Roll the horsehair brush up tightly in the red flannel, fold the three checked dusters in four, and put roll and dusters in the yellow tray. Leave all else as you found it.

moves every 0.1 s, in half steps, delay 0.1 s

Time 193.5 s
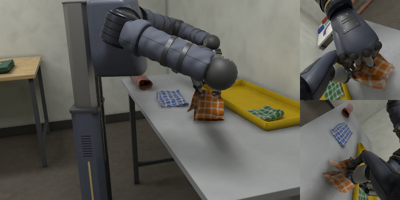C518 R550595573527596509487495599000t514534625i524547625m507550627r490543556l478542551e545552466 L566595576507600499489501599000t517463625i525449626m506451625r490457556l478458551e533541673

R540430534508496494500e523460523 L540432540503496488500
R559458551510494495500 L559458557504494492500
R569484561510492497500 L570484567504492496500
R573498564512490495500 L574500570506492496500
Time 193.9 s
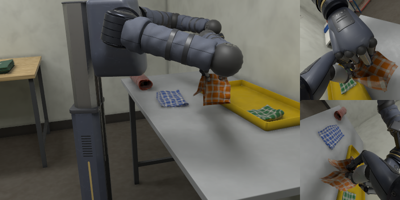C518 R563588585529594517482488598000t514534625i524547625m507550627r490543556l478542551e550546473 L580587589512599503483499599000t517463625i525449626m506451625r490457556l478458551e529536677

R575502562512492495500 L576504570506492494500
R575504562512492495500 L574504568506492494500
R573504562512492495500 L574502568506492496500
R573504562512492495500 L574502568506492496500
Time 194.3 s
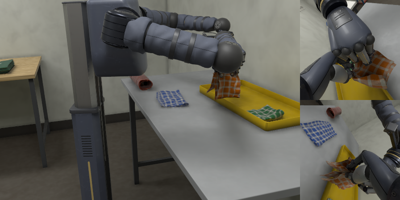C518 R577588598531592525476482595000t514535625i524547625m507550627r490543556l478542551e553548486 L594588602515599507478497598000t517463625i525449626m506451625r490457556l478458551e528536678

R573504560512492497500 L572504566504492494500
R565504555510492497500 L563504561504494494500e508492496
R555504547510494495500e497510564 L555502553504494496500e514494495
R544504538508496496500e501496552 L544500542504494496500
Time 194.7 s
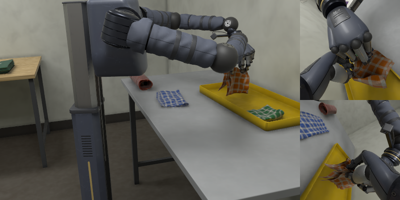C518 R592588610530589534470475592000t514535625i524547625m507550627r490543556l478542551e553551501 L608588616518598510473495596000t517463625i525449626m506451625r490457556l478458551e530535677

R533502528506496498500e500488540 L534502530
R521502515e501490526 L521500519504498498500
Re500498508
R500502498
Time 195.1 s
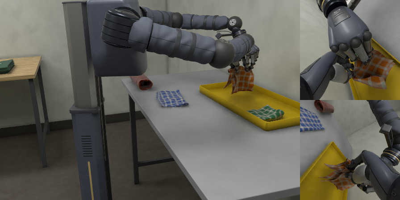C518 R597589615530588537468473591000t514535625i524547625m507550627r490543556l478542551e553549507 L613588620519597512471494595000t517463625i525449626m506451625r490457556l478458551e531535676

R498500498
hold
hold
B500500496
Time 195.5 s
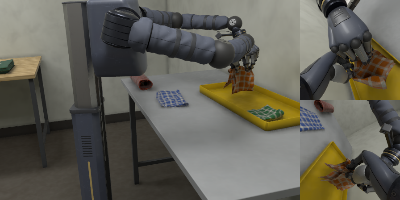C518 R597588614531588537468473591000t514535625i524547625m507550627r490543556l478542551e553549507 L613588620519597512471493595000t517463625i525449626m506451625r490457556l478458551e531535676

B500500488
B500500476
L502500496 B500500465
R499500494 B500500456
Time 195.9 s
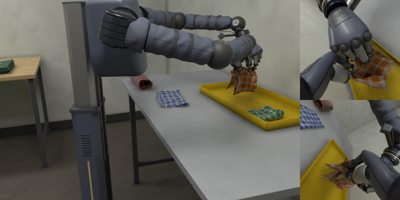C518 R600589606533588534474473593000t514535625i524547625m507550627r490543556l478542551e550549501 L617588610520597511477494597000t517463625i525449626m506451625r490457556l478458551e539535671

L502500496 B500500448
R499498496 B500500440
L500500498 B500500434
B500500429
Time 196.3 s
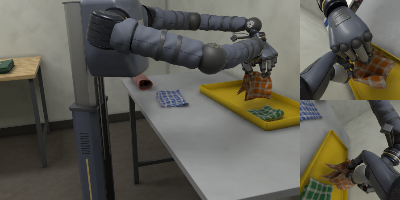C518 R607589579539588528491473596000t514535625i524547625m507550627r490543556l478542551e539549486 L624588581521597507495494600000t517463625i525449626m506451625r490457556l478458551e558535655

L501500498500502500500 B500500425
B500500422
L499500498 B500500421
R497498499500502500500 B500500421
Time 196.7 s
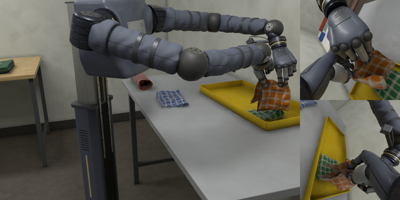C518 R608589544544588518514473595000t514535625i524547625m507550627r490543556l478542551e520549469 L625589541522598502519494598000t518463625i525449626m506451625r490457556l478458551e579535629

B500500423
B500500427
B500500431
B500500437
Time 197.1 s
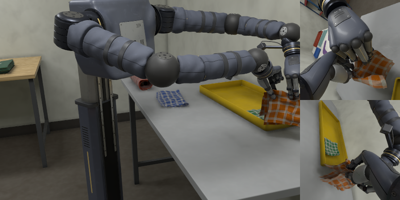C518 R600589507547588507538473589000t514535625i524547625m507550627r490543556l478542551e499549458 L616589501522598497543493590000t518463625i525449626m506452625r490457556l478458551e592535600

B500500444
L501500504 B500500453
R500500503 B500500462
R500500503498500499500 B500500472
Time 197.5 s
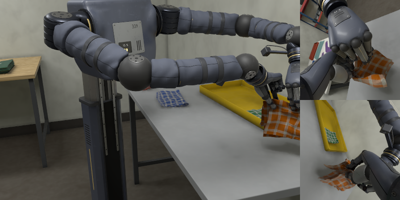C518 R593589490548588501548473583000t514534625i524547625m507550627r490543556l478542551e484549453 L608588482521597494554493584000t518463625i525449626m506452625r490457556l478458551e597535580

B500500482
R500498503 L502500504
B494500499
B482500501
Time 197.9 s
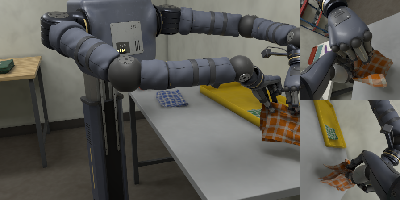C518 R591589487548588499551473582000t514534625i524547625m507550627r490543556l478542551e480549453 L606589478521598493556493582000t518463625i525449626m506452625r490457556l478458551e597535577

L498498503498498499500 B469500500
B458500500
R491492509 L492492507498500499500 B448500500
B442500500
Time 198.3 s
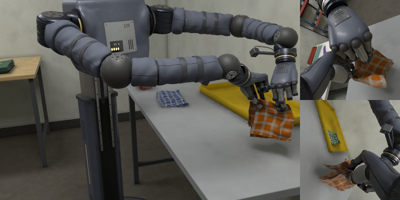C518 R581589501548588499551473582000t514534625i524547625m507550627r490543556l478542551e470549467 L595589492521597493556494583000t518463625i525449626m506452625r490457556l478458551e587535591

R498498503500500500500 B439500500
R500500500 B439500500
B442500500
L500500500 B448500499
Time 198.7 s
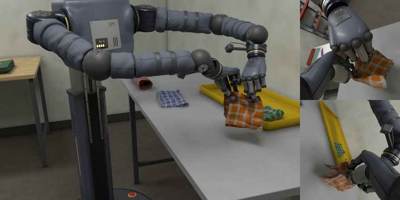C518 R563588525548588499551473582000t514534625i524547625m507550627r490543556l478542551e454549489 L578588516521597493556494583000t518463625i525449626m506452625r490457556l478458551e571535613

B457500499
B468500500
B481500500
B493500501
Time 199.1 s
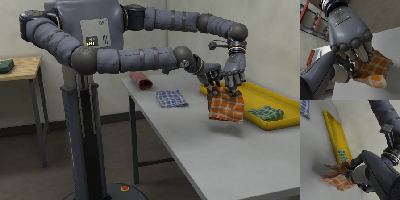C518 R556588535548588498551473582000t513535625i524547625m507550627r490543556l478542551e445549501 L570588526521597493556494583000t518463625i525449626m506452625r490457556l478458551e563535624

B501500507
B505500517
B507500528
R501498506 L501500506 B508500538
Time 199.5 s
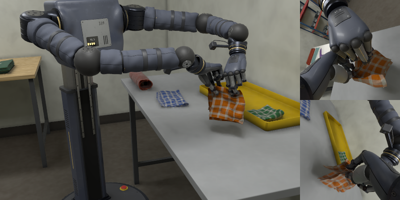C518 R560589539548588501547473584000t513535625i524547625m507550627r490543556l478542551e451549501 L575589530522597494552494585000t518463625i525449626m506452625r490457556l478458551e563535629

L502500507 B510500547
B512501555
R501500501500498500500 B513501562
B514501567
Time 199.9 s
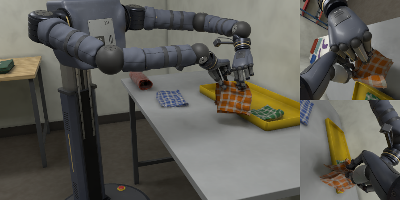C518 R574589562547588511530473592000t513535625i524547625m507550627r490543556l478542551e471549503 L590589557522597498535494593000t518463625i525449626m506452625r490457556l478458551e560535648

B516501571
L500498503 B517501575
R498500501 B517501578
B517501579
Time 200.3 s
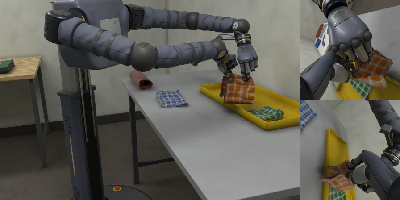C518 R584589588544588520511473596000t514535625i524547625m507550627r490543556l478542551e498550511 L601588586522597503516494599000t518463625i525449626m506452625r490457556l478458551e551535672

B517501579
R498498501 B517501577
B516501573
B515501568
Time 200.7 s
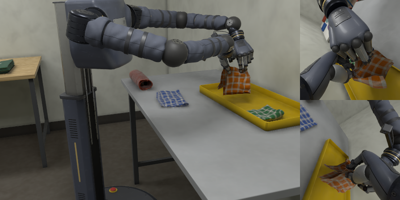C518 R588589624537588530486473595000t514535625i524547625m507550627r490543556l478542551e522549525 L605588626521597508490494599000t518463625i525449626m506452625r490457556l478458551e537535695

B513501562
B512501554
R497498496 B510501546
R499498496 L500500498 B508501537
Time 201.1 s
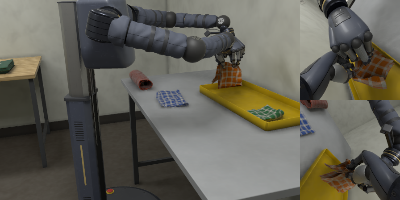C518 R586589644533588535472473592000t514535625i524547625m507550627r490543556l478542551e538549539 L603588649519597511475494597000t518463625i525449626m506452625r490457556l478458551e523535708

B506501528
L500500496 B504501517
R500498496500502500500 L502498496 B502500507
hold
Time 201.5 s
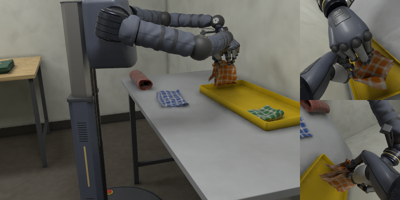C518 R585589652531588537467473591000t514535625i524547625m507550627r490543556l478542551e543549544 L601589658519597512470494595000t518463625i525449626m506452625r490457556l478458551e518536712

hold
hold
hold
hold
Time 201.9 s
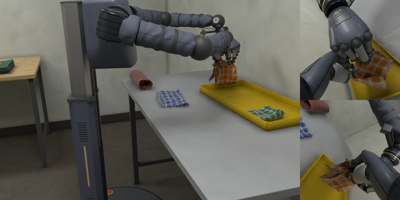C518 R585589651531588537467473591000t514535625i524547625m507550627r490543556l478542551e543549543 L602588657519597512470494595000t518463625i525449626m506452625r490457556l478458551e519535712

hold
hold
hold
hold
L500500500
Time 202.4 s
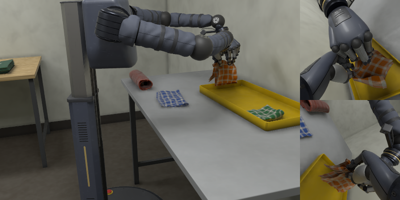C518 R585589651531588537467473591000t514535625i524547625m507550627r490543556l478542551e543549543 L602588657519597512470494595000t518463625i525449626m506452624r490457556l478458551e519535712

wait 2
R500514498502500500500e500504498 L500516496502502500500
R502532498504502502500e496512498 L500532494
R504546498508502504500e490530500 L500548496504502502500
R502554500512500504500e482546503 L500554500506500502500
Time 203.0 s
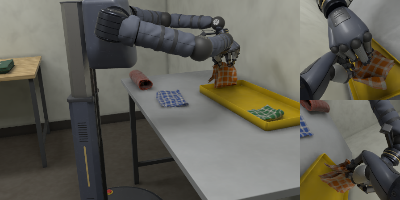C518 R585593651530587539468471590000t514535625i524547625m507550627r490543556l478542551e542553543 L602593657519597513471493595000t518463625i525449626m506452625r490457556l478458551e520537711

R500552502510500502500e482542505 L498554502504500502500
R500544498508500502500e486530503 L500544498504500500500
R505534478e492522488 L505534478
R512526457e495518470 L514524457
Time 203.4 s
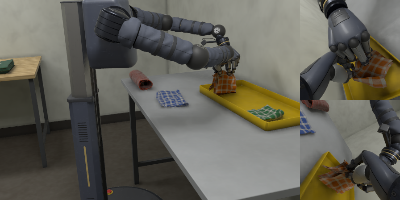C518 R586605650528585545469464588000t514535625i524547625m507550627r490543556l478542551e539560543 L602605655518597517471489595000t518463625i525449626m506452625r490457556l478458551e522541709

R518524443 L518524443
R520526437 L518526437
R520526437 L518526437500500500500
R518526439 L518528441
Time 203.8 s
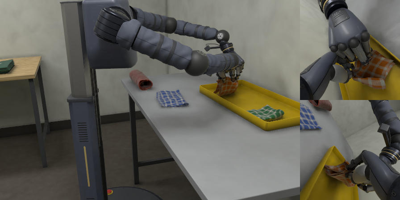C518 R590610639528585545469464588000t514535625i524547625m507550627r490543556l478542551e537564535 L606609644518597517471489595000t518463625i525449626m506452625r490457556l478458551e529545701

R518526439496500498500 L520526441498500500500
R520528439494500498500 L520526439496500498500
R520526439492500498500 L520526439496500498500e526514455
R518526441490500496500 L518528441496500498500e524514455
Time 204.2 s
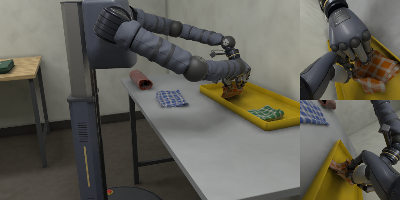C518 R594616625529586542469467589000t514535625i524547625m507550627r490543556l478542551e536566529 L610615631518597515471491595000t518463625i525449626m506452625r490457556l478458551e535549690

R518528441488500496500 L518526439494500496500e520518455
R518528441486500497500 L518528441494500496500
R518524445482500495500 L518526443490500496500
R516522447476500493500 L516524447488500496500
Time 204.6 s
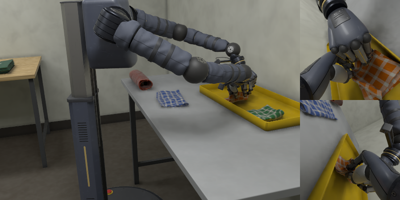C518 R598622612532589534468476592000t514535625i524547625m507550627r490543556l478542551e536565524 L614621617519598511471495596000t518463625i525449626m506452624r490457556l478458551e539553680

R512518457476500493500 L512520457490500494500
R509514470482500493500 L509516468490500496500
R505508484490500496500 L505508484494500498500
L502502496
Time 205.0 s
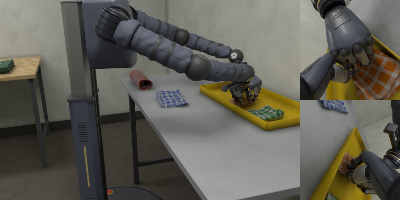C518 R601626603536591520467492594000t514535625i524547625m507550627r490543556l478542551e537562522 L617626608521598503471503596000t518463625i525449626m506452625r490457556l478458551e540558674

R500500500
Re502492498
hold
hold
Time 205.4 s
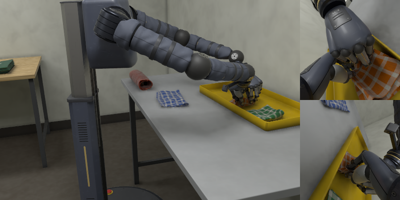C518 R601626603536591520467493594000t514535625i524547625m507550627r490543556l478542551e538561522 L617626608522598503471504596000t518463625i525449626m506452624r490457556l478458551e540558674

R502500494t507543477i493482490m497478485 L502500494t503459478m498517489
R504498488t504528488i497494497m499491492r499499502l500499501 L503498486t501474488i496509496m500505495r500501502l500501501
R505492484t502497499i501519503m500517499r500499504l501499503 L505492484t498505499i501484501m501480501r500502506l501501503
R503484484t501473500i503537502m500534499r500498508l501498507 L505486484t497529500i499469500m500469501r500502505l501503506
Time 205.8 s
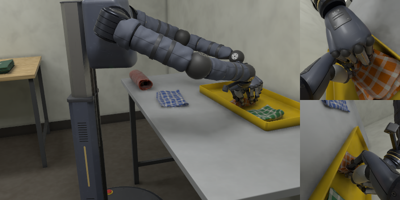C518 R601625601536591520467493594000t514536624i524549625m508552626r490542557l478541551e538561520 L617625606521598503471504596000t518462624i525448626m507450624r490458557l478459551e541557673

R502468490t500467500i500536499m499530499r500499505l501499505 L504470490t496535500i500464499m499464501r500501507l501502507
R500450498t500474500i498523498m498523499 L500450496t498528500i499476498m499476500r500501505
R492430504t500490499i498509498m499509499r500500502l500500502 L492428502t499510499i499491498m500489499r500501503e505458530
R478420509500502500500t500499500i499502500m499503500 L478418507500502500500t500501500i499499500m500498500r500500502l500500501e502450542
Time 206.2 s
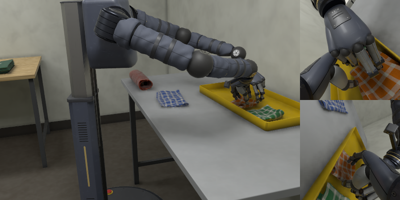C518 R602617600536591520467493594064t515507624i524586625m506586625r490541563l479540557e539556516 L618617604522598503471504596066t515494624i524413625m506413625r490460565l479461559e542552675

R443436522498512502500r500500502l500500502 L445436516500512502500r500500501
R407462536498522506500r500500502e504448458 L409464524500522506500
R390482544500526508500r500499501 L393482530500524508500
R390490546500524508500r500499501e502480488 L393490530500524508500
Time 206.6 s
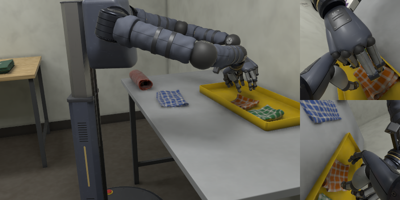C518 R587605605536592515478493597065t515507624i523587626m506587625r490541565l478539559e540545507 L603605608520598501481503598066t515493624i524413626m506413625r490460566l479461559e536547690

R388494546498524510500e496514500 L391494528502526508500
R386492544498526508500e495534514 L389494528502526510500
R386492544498528508500 L387494528500526510500
R388490546500528508500 L387494530500526508500
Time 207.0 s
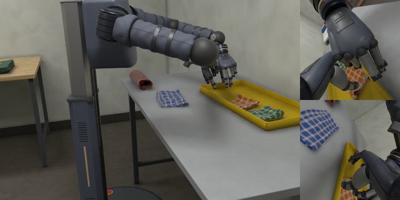C518 R562604615533594507497494600065t515507624i523587626m506587625r490540566l478539559e539551510 L580603615515599499500501600066t515493624i524413626m506413625r490460566l479461559e526545703

R394490546500524506500 L393494530500524508500
R404492542500522504500 L405494526500522508500e461486538
R419494533498520504500 L419496521502518508500
R433494527498516506500 L433496517502516506500
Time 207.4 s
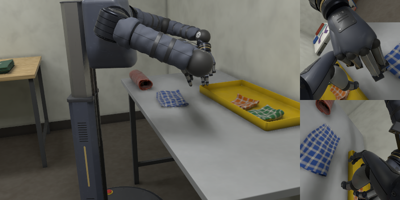C518 R540602624530595501515494599065t515507624i523587626m506587625r490540566l478539559e538562522 L557602621510599497517501599066t515493624i524413626m506413625r490460566l479461559e517542712

R447496520498512504500 L446498512500512506500
R459498516500508502500e497510536 L460498510500510504500
R474500509500504502500 L476500507
R492500502
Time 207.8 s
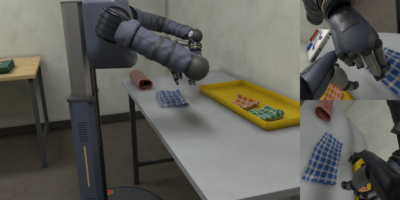C518 R528601628527596498524495597065t515507624i523587626m506587625r490540566l478539559e537565530 L546601624507600497525501597066t515493624i524413626m506413625r490460566l479461559e513542715

L500500498
R502500500500500500500
hold
hold
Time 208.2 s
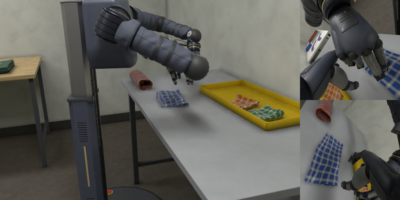C518 R528601628527596498524495597065t515507624i523587626m506587625r490540566l478539559e537565530 L546601623507600497525501597066t515493624i524413626m506413625r490460566l479461559e513542715

B500500503
L500500500 B500500514
B500500532
L498500504 B500500548
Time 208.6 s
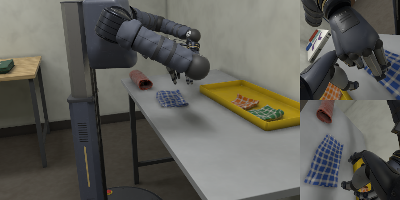C518 R526601633527596500517495598065t515507624i523587626m506587625r490540566l478539559e540565534 L544601629507600498519501598066t515493624i524413626m506413625r490460566l479461559e508542718

B500500559
R498498504 B500500563
B500500560
B500500551
